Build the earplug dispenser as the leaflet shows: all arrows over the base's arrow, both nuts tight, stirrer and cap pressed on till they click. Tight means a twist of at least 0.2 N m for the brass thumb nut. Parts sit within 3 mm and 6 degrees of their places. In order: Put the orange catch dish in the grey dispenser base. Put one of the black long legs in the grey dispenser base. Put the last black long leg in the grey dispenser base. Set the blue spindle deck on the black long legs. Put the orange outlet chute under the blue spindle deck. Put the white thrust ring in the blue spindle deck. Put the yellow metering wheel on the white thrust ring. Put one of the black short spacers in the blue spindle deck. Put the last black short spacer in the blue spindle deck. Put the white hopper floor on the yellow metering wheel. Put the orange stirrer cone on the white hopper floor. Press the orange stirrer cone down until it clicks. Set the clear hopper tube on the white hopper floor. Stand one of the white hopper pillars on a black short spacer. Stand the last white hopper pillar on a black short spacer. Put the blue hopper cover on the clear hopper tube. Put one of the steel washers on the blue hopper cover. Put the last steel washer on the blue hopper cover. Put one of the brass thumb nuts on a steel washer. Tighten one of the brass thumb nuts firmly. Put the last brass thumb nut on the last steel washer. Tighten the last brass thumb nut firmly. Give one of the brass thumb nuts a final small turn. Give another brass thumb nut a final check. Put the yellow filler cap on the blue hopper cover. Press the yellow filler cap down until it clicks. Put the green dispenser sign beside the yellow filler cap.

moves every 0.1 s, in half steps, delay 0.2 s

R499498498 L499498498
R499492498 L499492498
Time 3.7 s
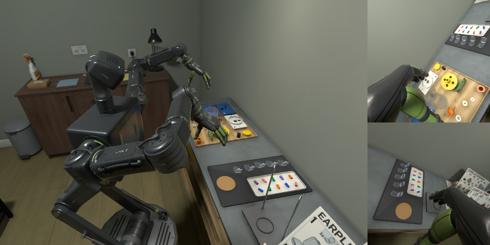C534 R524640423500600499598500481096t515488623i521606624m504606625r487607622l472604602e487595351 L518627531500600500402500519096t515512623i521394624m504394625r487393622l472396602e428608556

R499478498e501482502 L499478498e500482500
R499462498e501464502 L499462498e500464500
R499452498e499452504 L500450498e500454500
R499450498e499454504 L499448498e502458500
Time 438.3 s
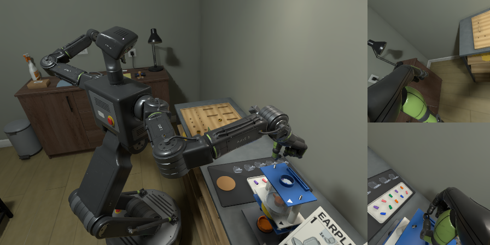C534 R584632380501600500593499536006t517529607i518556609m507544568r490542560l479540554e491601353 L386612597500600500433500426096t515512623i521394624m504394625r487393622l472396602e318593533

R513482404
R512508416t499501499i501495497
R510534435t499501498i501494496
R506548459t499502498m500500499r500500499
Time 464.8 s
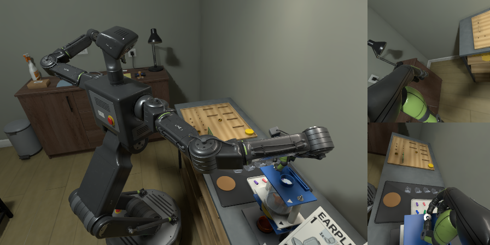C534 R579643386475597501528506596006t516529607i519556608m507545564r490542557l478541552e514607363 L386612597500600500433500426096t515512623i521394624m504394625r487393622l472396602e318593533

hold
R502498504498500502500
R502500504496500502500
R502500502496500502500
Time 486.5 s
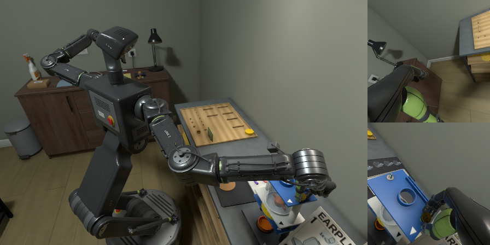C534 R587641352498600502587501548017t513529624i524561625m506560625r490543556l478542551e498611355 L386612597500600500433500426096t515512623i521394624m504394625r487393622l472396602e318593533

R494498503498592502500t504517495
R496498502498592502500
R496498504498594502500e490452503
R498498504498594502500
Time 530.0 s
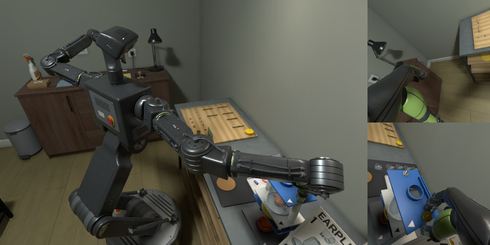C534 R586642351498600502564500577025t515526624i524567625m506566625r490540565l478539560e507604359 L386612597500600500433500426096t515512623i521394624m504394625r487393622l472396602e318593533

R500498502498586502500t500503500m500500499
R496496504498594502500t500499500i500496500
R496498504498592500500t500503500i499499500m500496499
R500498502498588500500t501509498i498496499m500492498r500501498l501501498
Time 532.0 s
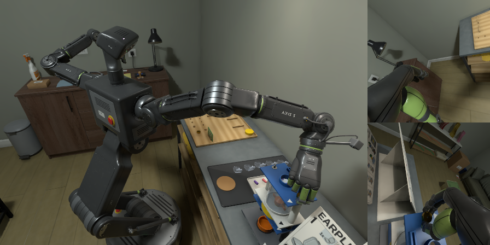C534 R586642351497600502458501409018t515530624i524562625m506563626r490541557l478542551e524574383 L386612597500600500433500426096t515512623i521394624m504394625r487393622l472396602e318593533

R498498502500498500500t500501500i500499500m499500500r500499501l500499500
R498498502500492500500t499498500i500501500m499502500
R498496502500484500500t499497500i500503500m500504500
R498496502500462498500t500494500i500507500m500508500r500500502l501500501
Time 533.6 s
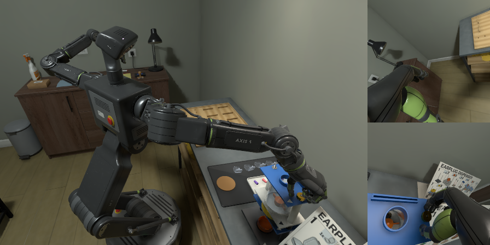C534 R586642352498600502599503485033t515523624i524570625m506571625r490540566l479539558e488586356 L386612597500600500433500426096t515512623i521394624m504394625r487393622l472396602e318593533

R502498502500406498500
R502498502500408498500
R502498502500410498500
R500498502500430498500
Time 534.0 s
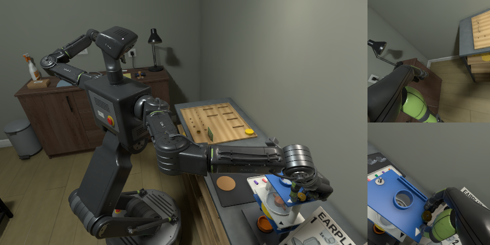C534 R586642351498600502587501550033t515523624i524570625m506571625r490540566l479539559e498602355 L386612597500600500433500426096t515512623i521394624m504394625r487393622l472396602e319593533

R498500502500464500500
R498498502
hold
hold
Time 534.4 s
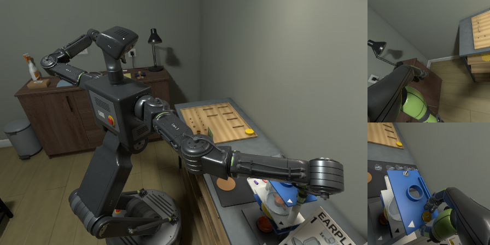C534 R586642352498600502560499580033t515523624i524570625m506571625r490540566l479539559e509604360 L386612597500600500433500426096t515512623i521394624m504394625r487393622l472396602e318593533

hold
R502498502500504500500t500504500i500496500m500496500
R502498502500508500500
R500498502498518500500t500504500i500495500m500495500
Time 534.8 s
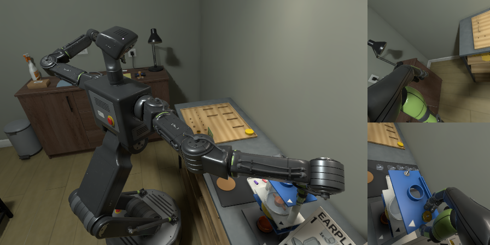C534 R586642351498600502561500580032t515523624i524570625m506571625r490540566l479539559e509604360 L386612597500600500433500426096t515512623i521394624m504394625r487393622l472396602e318593533

R498498502498534502500t500504500i500495500m500495500
R498496502498562502500i500495500m500495500e427478471
R498498502498588502500t500504500i499500500m500495500
R496498502498596500500t500504500i499501500m500495500
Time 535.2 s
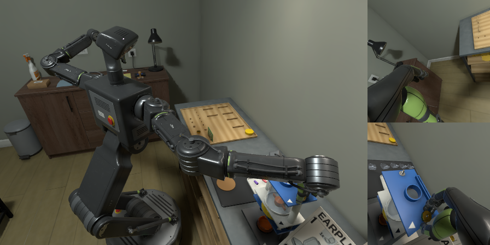C534 R586642351497600502575501566022t515528624i524565626m506565625r490540566l479539559e500602356 L386612597500600500433500426096t515512623i521394624m504394625r487393622l472396602e318593533

R498498504498592500500t501500500i499498500m500499500
R500498504498588500500t501511497i499490498m500493497r500501498l500500499
R500498504498584500500t502521493i498485496m500487494r500500497l500500497e495398535
R500498504498584502500t503528489i498483494m499484492l501500497
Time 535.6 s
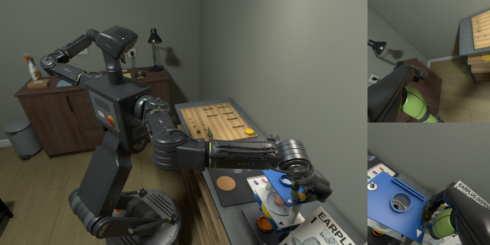C534 R586642352497600502600503504021t515529624i524565626m506565626r490540566l479539559e488588355 L386612596500600500433500425096t515512623i521394624m504394625r487393622l472396602e318593533

R500498504498584502500i498485495r500500497
R500496502498584502500t504528489i498484495m499483493r500500497l501501498
R500496502498588502500i497485495l500500498
R502498502496598502500t504524491i496486495m500487495r500500497l500500498
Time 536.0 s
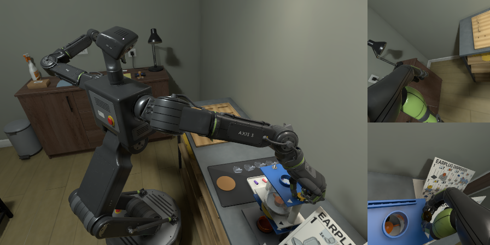C534 R586642352497600503579504439015t514532624i525562626m505562625r490540562l479539556e495568367 L386612597500600500433500426096t515512623i521394624m504394625r487393622l472396602e319593533

R502498504496604502500t504522492i496488496m500489495l500500498
R502498502498606502500t504525490i496486495m500488494r500501497l500501498
R502498502498604502500t505528488i497485494m500486493l500501498
R502498502498606502500r500501498l500501498
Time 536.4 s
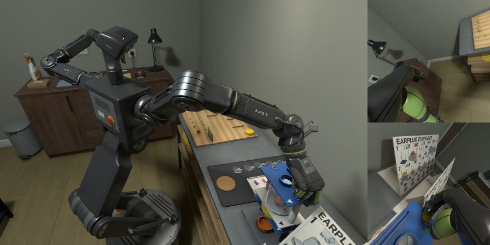C534 R586642351497600502525502403016t514531624i525562626m505562625r490540560l479540554e511565379 L386612597500600500433500426096t515512623i521394624m504394625r487393622l472396602e318593533

R500498502500582502500
R500498502500542502500r499501499l500501499
hold
Rt505520493i497488496m501490495r499501499l500501499
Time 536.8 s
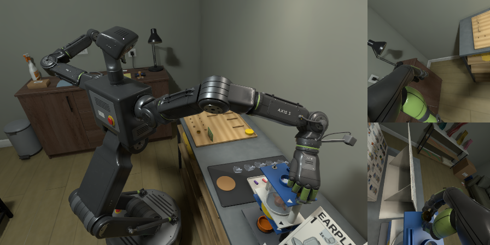C534 R586642351497600502459501409015t513532624i525562625m505561625r490541557l478541552e524573384 L386612597500600500433500426096t515512623i521394624m504394625r487393622l472396602e318593533

Rt505519494i497489497m501490496r500501499
hold
Ri496489496r500501499
R500496500
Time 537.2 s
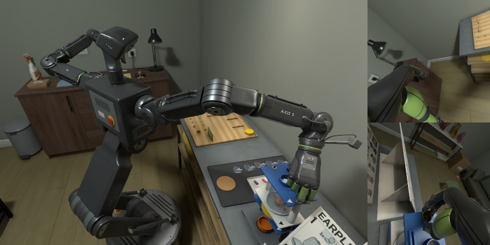C534 R586642351497600502459501409016t514531624i525562626m505562625r490542556l478542551e524573384 L386612597500600500433500426096t515512623i521394624m504394625r487393622l472396602e318593533

hold
hold
R500496500500498500500t503516495i498491497m500493497
R500496500500494498500t501505499i500497499m500498499
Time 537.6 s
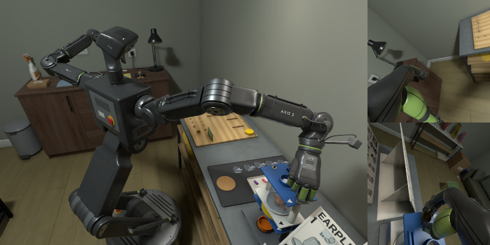C534 R586642351497600502459501409016t514531624i524562626m505561625r490543556l478542551e524573384 L386612597500600500433500426096t515512623i521394624m504394625r487393622l472396602e318593533

R500496500500488498500t500499500i500501500m500501500
R500496500500476500500t500497500i500503500m500503500
R500496500500442500500t500496500i500505500m500505500e458466486
R500498502502410498500t500494500i500508500m501509500r500499504l500498504
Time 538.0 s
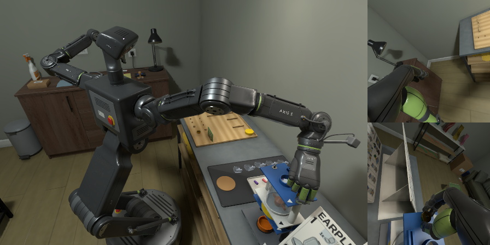C534 R586642351498600502466501406020t514528625i524563626m505563626r490543556l478542551e521571383 L386612597500600500433500426096t515512623i521394624m504394625r487393622l472396602e318593533

R496498502502396498500t500494500i500506500m501507500r500499503l500499503
R496498502502394498500t501497500m501504500r500498507l501498506
R498498502502392498500t501500500r500499504e417502446
R500500502502394498500l500500503
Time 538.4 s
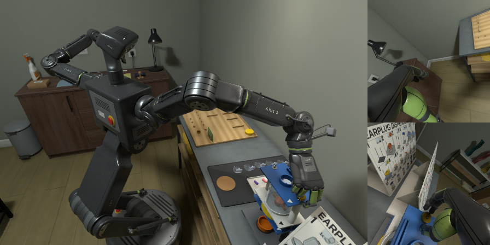C534 R586642351497600502530503405034t514522625i524570626m506571625r490542559l478541553e505565375 L386612597500600500433500426096t515512623i521394624m504394625r487393622l472396602e318593533

R500500502502404496500r500500502l500500502
R502500502502412498500r500500502l500500502
R502498500502416498500r500500502
R502500502502418498500r500500502
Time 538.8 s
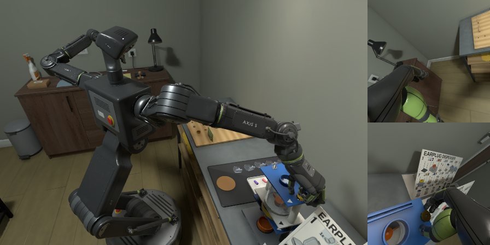C534 R586642351497600502591503458033t515523625i524571626m506571625r490541564l478540558e490574362 L386612597500600500433500426096t515512623i521394624m504394625r487393622l472396602e318593533

R500500502500418498500l501500501
R500498502500414498500
R500498500502410498500r500500501
R502498502502408498500
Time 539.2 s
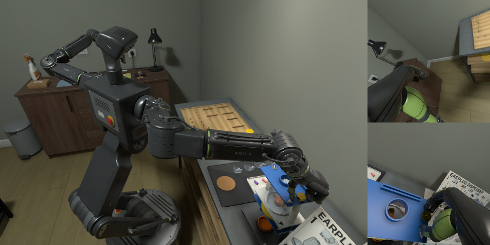C534 R586642351497600502598502519033t515523625i524571626m506571625r490541565l479540559e490594354 L386612597500600500433500426096t515512623i521394624m504394625r487393622l472396602e319593533

R502498502500410498500
R502498502500418498500
R500500502500448500500
hold
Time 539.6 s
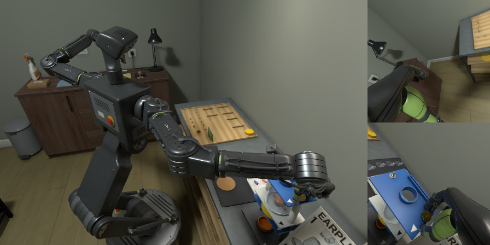C534 R586641351498600503567499575033t515523625i524571626m506571625r490541566l479540559e507604359 L386612597500600500433500426096t515512623i521394624m504394625r487393622l472396602e319593533

hold
R498496500498500500500
hold
hold
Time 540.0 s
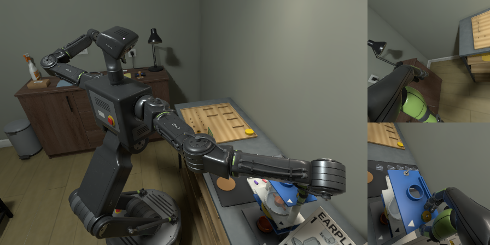C534 R586642351497600503560500580033t515523625i524571626m506571625r490541566l479540559e510604360 L386612597500600500433500426096t515512623i521394624m504394625r487393622l472396602e318593533

hold
R500498504
R498498504500502500500t500506500i499494500m500495500
R498498502500506500500
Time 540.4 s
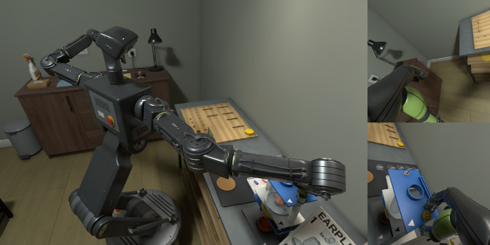C534 R586642351497600502560500580033t515523625i524571626m506571625r490541566l479540559e510604361 L386612597500600500433500426096t515512623i521394624m504394625r487393622l472396602e318593533

R500498502500514500500i500494500m500495500
R500498504498524500500t500505500i500499500m500495500
R500498502498540500500t500504500m500495500e448484477
R500498502498558502500t500505500m500495500
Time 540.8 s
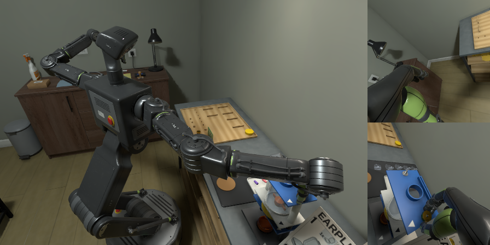C534 R586642351497600502566500575022t515529625i524566626m506566625r490541566l479540559e506604358 L386612597500600500433500426096t515512623i521394624m504394625r487393622l472396602e318593533

R498498504500570502500t500505499i500496499m500497499
R498498504500574500500t502516495i499490497m500492496r500500498l500500498
R500498504498574500500t504526489i498485495m499487493r500500497
R500498504498574502500t504529488i498484495m499485493l500500497
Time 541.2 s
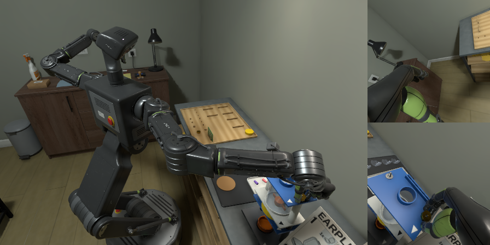C534 R586642351497600502592502540019t514530625i524565626m506564626r490541566l479540559e492597354 L386612596500600500433500426096t515512623i521394624m504394625r487393622l472396602e319593533

R501496506498574500500m499485493r500500497
R501496506498574500500t504525490i498486496m500487495r500500497l501501498
R501496506498574500500l501501498
R503496506500574502500t506528489i496484495m500488495r500500497l501501498
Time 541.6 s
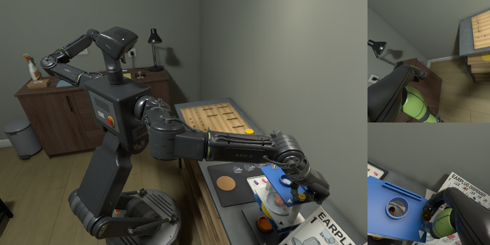C534 R586642351497600502598503479014t513533624i525564625m505561624r490540562l479540556e488581358 L386612596500600500433500426096t515512623i521394624m504394625r487393622l472396602e319593534

R503496506500574502500t507528488l500500498
R505498506498574502500i496484494r500501497l500500498
R505498506498564500500l500500498
R504498504500544500500
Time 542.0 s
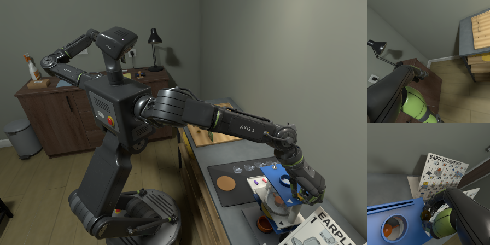C534 R585642351497600502577504436014t513533624i524564626m505560624r490540559l479541554e497566369 L386612597500600500433500426096t515512623i521394624m504394625r487393622l472396602e319593534

R504498504500530500500m501490495r500501498l500501498
R504498504500526502500
R504498504500526502500
R506496503500526500500t508528488i497483494r499501499
